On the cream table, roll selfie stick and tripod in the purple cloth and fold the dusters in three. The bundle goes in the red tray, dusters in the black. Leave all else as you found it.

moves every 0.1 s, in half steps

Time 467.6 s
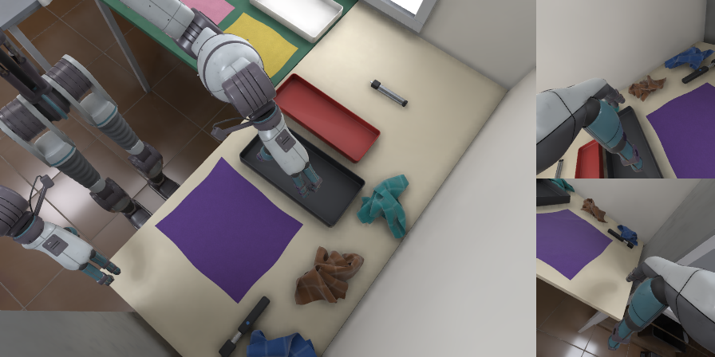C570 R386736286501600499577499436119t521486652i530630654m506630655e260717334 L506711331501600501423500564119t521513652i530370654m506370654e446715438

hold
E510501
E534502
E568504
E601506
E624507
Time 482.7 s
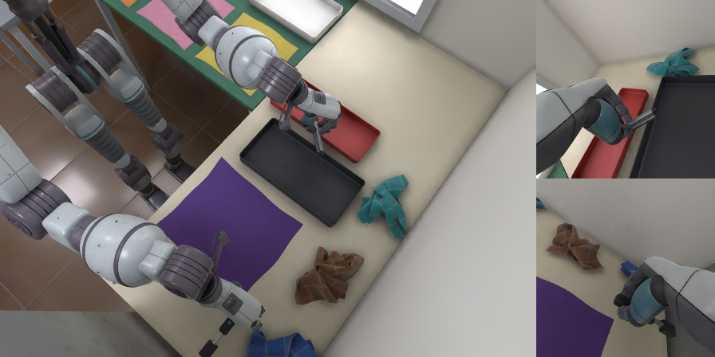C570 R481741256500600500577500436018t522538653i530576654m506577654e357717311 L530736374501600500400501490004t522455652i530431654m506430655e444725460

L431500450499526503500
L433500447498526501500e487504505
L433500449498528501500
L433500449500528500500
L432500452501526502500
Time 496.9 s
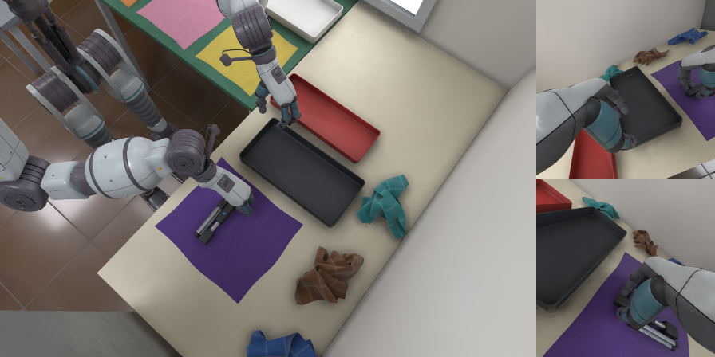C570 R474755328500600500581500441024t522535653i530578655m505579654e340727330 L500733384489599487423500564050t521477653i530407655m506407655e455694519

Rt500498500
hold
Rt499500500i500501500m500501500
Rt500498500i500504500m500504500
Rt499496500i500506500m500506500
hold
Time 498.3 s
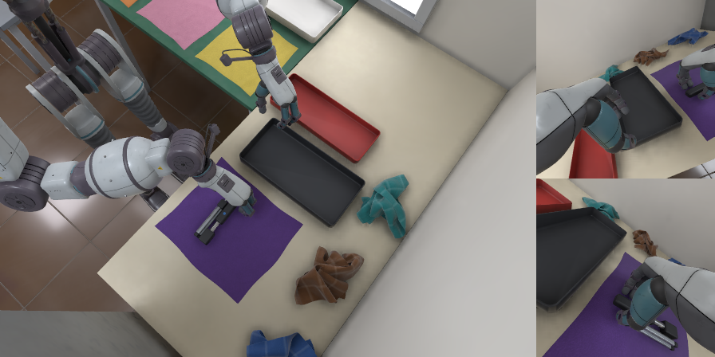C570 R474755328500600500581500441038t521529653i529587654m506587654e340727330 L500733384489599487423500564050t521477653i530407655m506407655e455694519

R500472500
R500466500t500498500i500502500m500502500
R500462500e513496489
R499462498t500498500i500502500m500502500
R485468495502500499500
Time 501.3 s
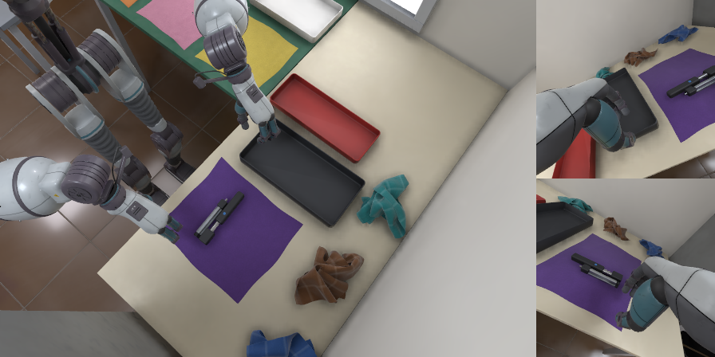C570 R427743310507600507577499436046t521525653i530591655m506592654e289713320 L485737372495599492423501563041t522472653i530411655m506410655e450705508

R500504506491500503500t500500501i500499500m500499500 L433508443506502492500t500499500i500501500m500501500e469554430
R498508507491500505500t500502500i500497500m500496500 L429516444506502492500t500494499i500505499m500503499e467550431
R498510507491500505500t500503500i500498500m500499500 L430518446506500494500t500501500i500502500m500501500
R500506506491500503500t501511498i500493499m500497499 L437514448506500494500t500495499i500505499m500502499
R498510505t500501500i500499500m500499500 L446518455504500494500t500501500i500500501m500500501
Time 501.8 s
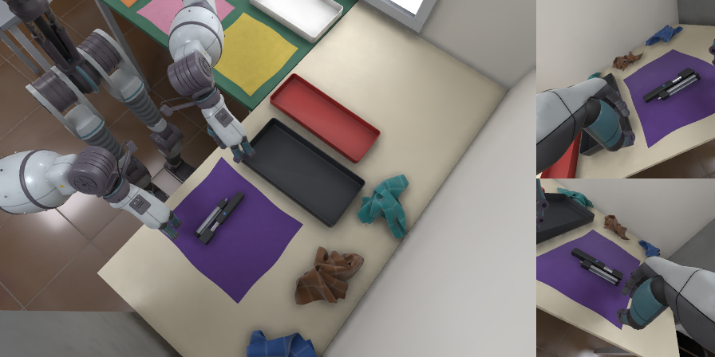C570 R427745311504600499577497436032t522534652i530584654m506588653e290714322 L468741359501600497423503564035t522469653i530415654m506413654e442718490

R496516506497500503500m500501501 L456526467503500497500i500501500
R498518505t500503500i500498500m500498500 L469530479t500496500i500503500m500502500
R497520503t500499501i500500501m500498501 L478534485t500500501i500501500m500503500
R496522501t500500501i500499500m500499500 L480534486t500498500i500502499m500502499
R496520501t500506499i500496499m500497499e490496501 L482532485t500502500i500498500m500501500
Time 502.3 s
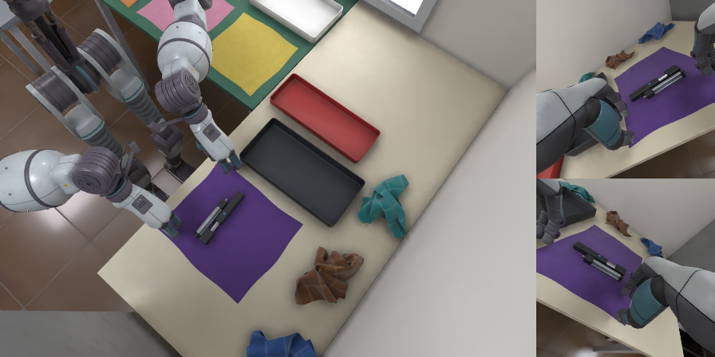C570 R426750312502600498577497436033t522532653i529584654m506587654e289715324 L461749353502600498423503564031t522468653i530417654m506415654e435722484

R497520503t500499500i500501500m500498500e492496501 L485526488t500501500
R498516501 L492520494
R498518501i500503501 L496520499
R500514500 L500516500
R501514502 L500514500e505498502
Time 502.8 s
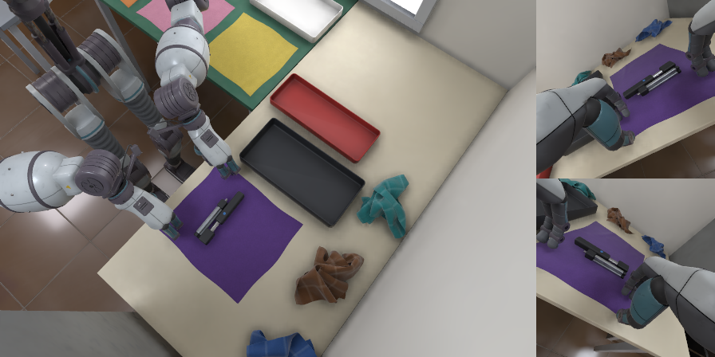C570 R425754312502600498577497436034t521531653i530585655m506585655e288714325 L460753352502600498423503564034t521469653i530415654m506415654e433723484

R500514500 L500514500
R500514500 L500514500
R500512500 L500512500
R500510500 L500510500
R500508500
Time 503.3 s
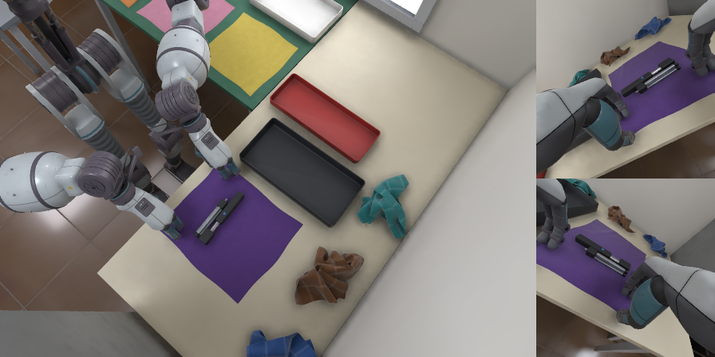C570 R425756312502600498577497436033t521531653i530585655m506585655e288714326 L460756352502600498423503564034t521469653i530415654m506415654e433723485

hold
hold
R500506500 L500502500
Rt500501501i500497500m500498500 L502504499t500499500i500501500m500502500
R501504497t501502500m500499500 L501504497t500498500m500501500
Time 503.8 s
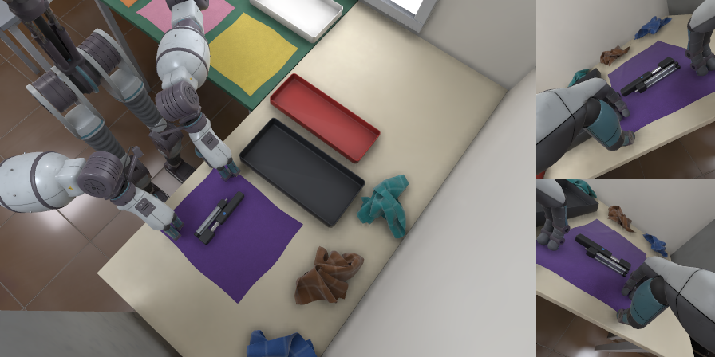C570 R426756312502600499577498436032t521532653i529584655m506584655e288714326 L460757352502600498423503564033t522469653i530415654m506416654e433723485

R503504497t501508499i500494499m500497499 L503502497t500492498i500505499m500502499
R504506494t502516496i500490497m500495498 L505502496t501484497i500509498m500504499
Rt502517496i500490497m500495498 L507502495t502483496i500510497m500505498
R505504496t502518495i500489497m500494499 L505500496t502483495i500511497m500506498
R505500496t501511497m500495499 L503498497t501489497m500505499
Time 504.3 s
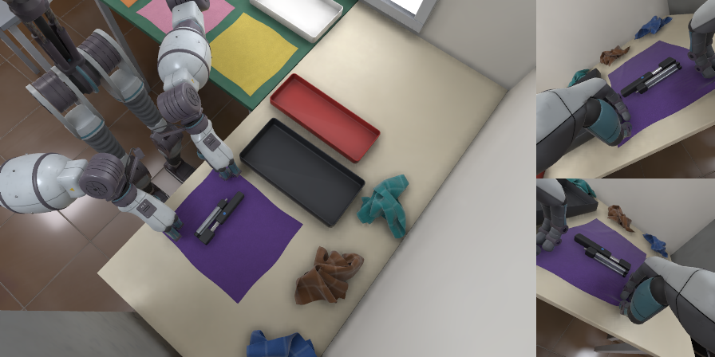C570 R426757311502600498577497436005t523549649i529572652m506578652e289715325 L460757352502600498423503564006t523451649i530427651m506421652e433723484

Rt501511496i500492498m500494499 L503498497t498512504i500493503m500499502
R503500497t500509497i500493498m500495499 L503500497t498512506i500494504m500500503
Ri500493498m500495499 L503502497i500497503m500502502
R505500496t501509498i500492498 L503500497t500500501i500503500m500504500
Rt501509497i500491497m500497500 L503502497t500498499i500502499m500501499
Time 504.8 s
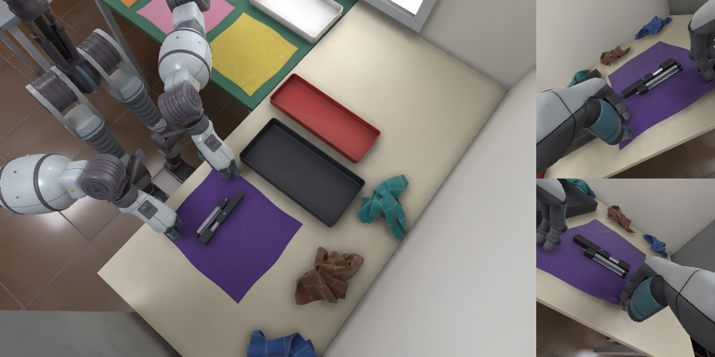C570 R427757311502600498577497436000t523556648i530569652m506570651e289715325 L461757351502600498423503564013t521458653i530425655m506425655e434723483

R505500496t501510497i499490497m500497500 L503502497t501491498i500505499m500503499
Rt501510496i499489496m500497500 L505502496t500497500i500502500m500503500
R503500497t502511496i499488496m500497500 Li500502501m500504501
R503500497 L503500497t499500501i500503501m500504501
R505500496t502512496i500487496m500498500 L503500497t499498500i500504500m500505500
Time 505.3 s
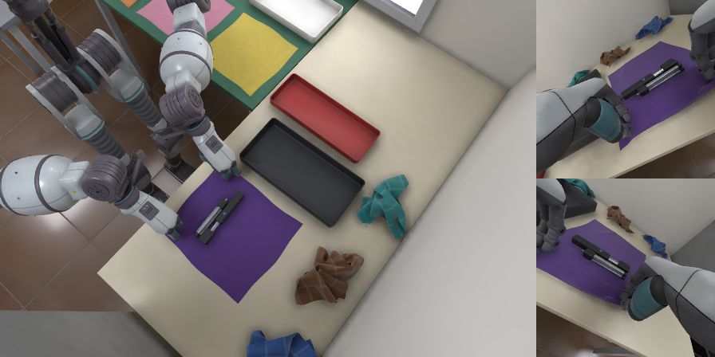C570 R428756310502600498577497436000t522556649i529568653m506566652e290715325 L462757350502600498423503564003t522453653i530429655m506430655e434723482

Rt502513495m500498499 Lt500497501i500506500m500506500
Ri500487495m500497499 Lt500496501i500506500m500506500
Rt502514494i499486494 Lt500496500i500506500m500506500
Lt500494499i500506499m500505499
Lt501491498i500506498m500502499
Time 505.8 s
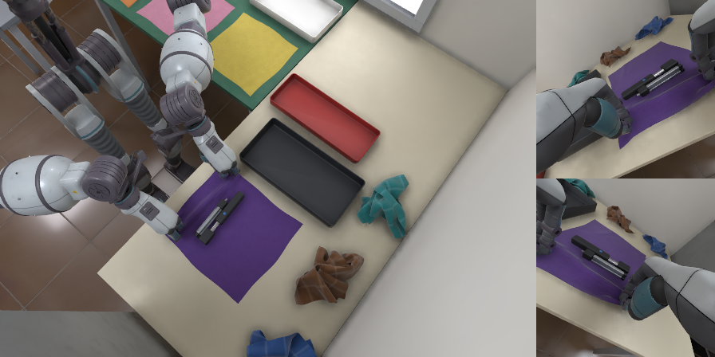C570 R428756310502600498577497436000t521556649i529568653m506565651e291715325 L462757350502600498423503564000t521450654i530435655m506438655e434723482

R500502500 Lt502481494i499512495m500505497
Lt503473489i499518492m501507496
L500502500t503473488i499519492m501508496
hold
Lt503475489
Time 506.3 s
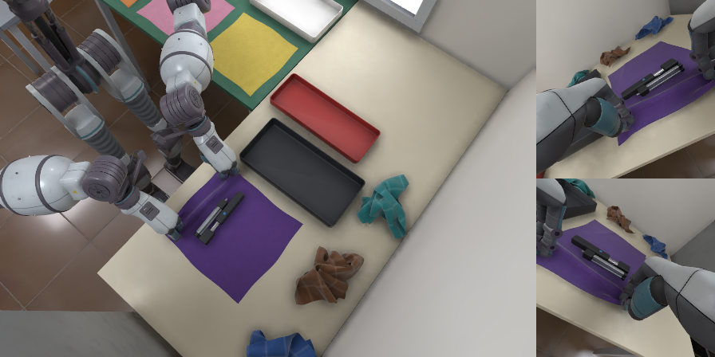C570 R428756310503600498577497436000t521556649i529568653m506565651e291715325 L462757350502600498423503564000t521445652i535439654m506439654e434723482

Li494515493
hold
Li495516493
Li499518492
hold
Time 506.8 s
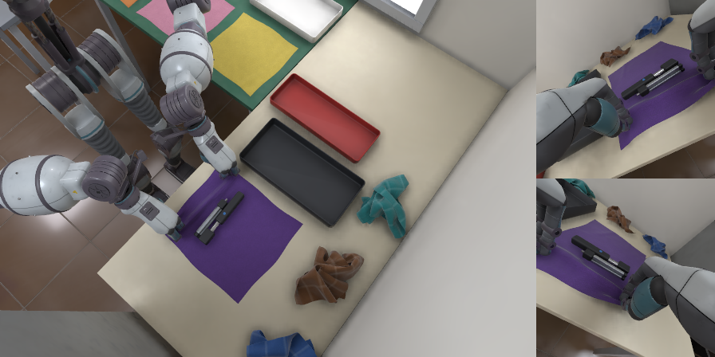C570 R428756310503600498577497436000t521556649i529568653m506565651e291715325 L462757350502600498423503564000t520444652i533438655m506438654e434723482

hold
Li494514493
hold
hold
hold
Lt505479491i496515494
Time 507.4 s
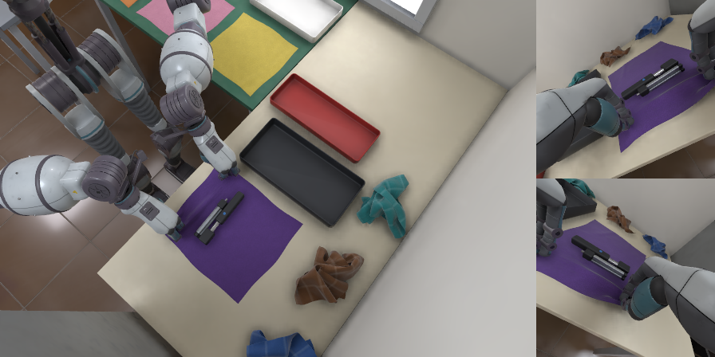C570 R428756310503600498577497436000t521556649i529568653m506565651e291715325 L462757350502600498423503564000t519443652i533439654m506438654e434723482

hold
Li496516493
hold
hold
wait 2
Li500518492
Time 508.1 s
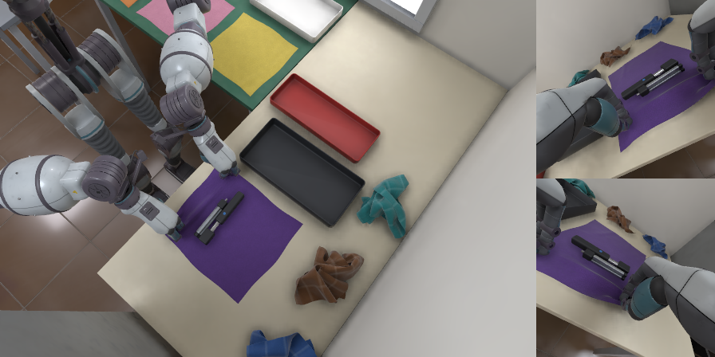C570 R428756310503600498577497436000t521556649i529568653m506565651e291715325 L462757350502600498423503564000t518443652i529437655m506437655e434723482

hold
hold
Li496515493
hold
Lt505479491
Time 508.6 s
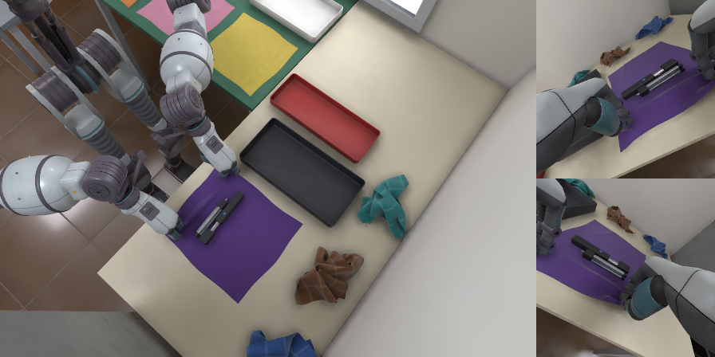C570 R428756310503600498577497436000t521556649i529568653m506565651e291715325 L462757350502600498423503564000t518442652i530437655m506437655e434723482

Li499517492
hold
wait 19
L499500503t506480491i498516493m501509495
L497498503t505487494i498512495m501506496
L495496504t504501499i499501498m500499498
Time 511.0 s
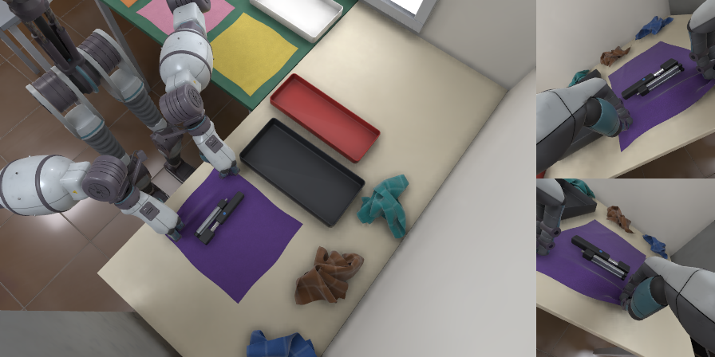C570 R428756310503600498577497436000t521556649i529568653m506565651e291715325 L462757350502600498423503564000t518443651i530437655m506436655e434723482

L495496504t503506502i500499500m500499500
L495496504t503509502i500495500m500496500
L497496503t503512502i500492500m500493500
L496498501t503516502i500486502m500490501
L496500501t501514500i500489500m500489500
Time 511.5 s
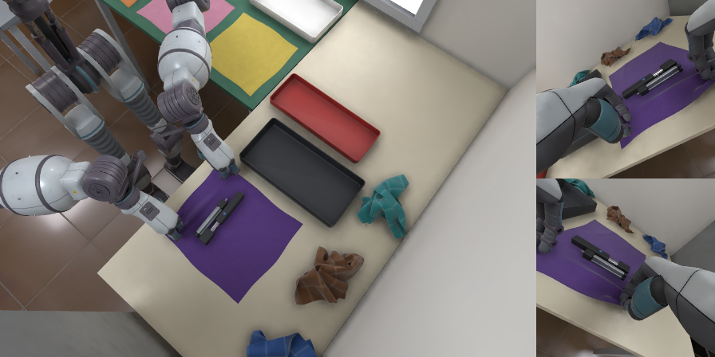C570 R428756310503600498577497436000t521556649i529568653m506565651e291715325 L461756351502600498423503564010t521456653i530425656m505427655e433723483

L497500503t500513500i500490500m500489500
L497500503t500510500i500492499m500490500
L497500503
L496500501
L496500501
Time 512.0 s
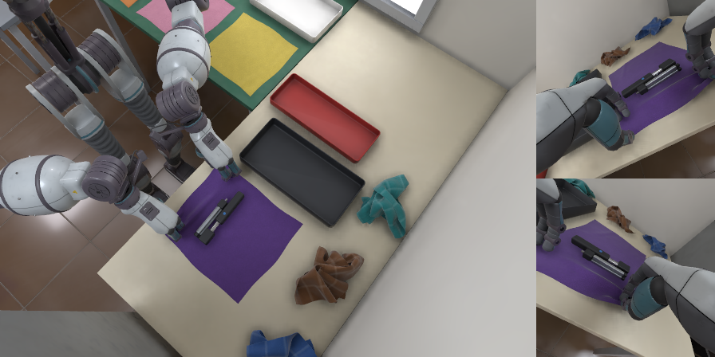C570 R428756310503600498577497436000t521556649i529568653m506565651e291715325 L460756352502600498423503564032t521468653i530415655m505415655e433723484

L497500503
L499502503
L500506500
L500508500
L500508500
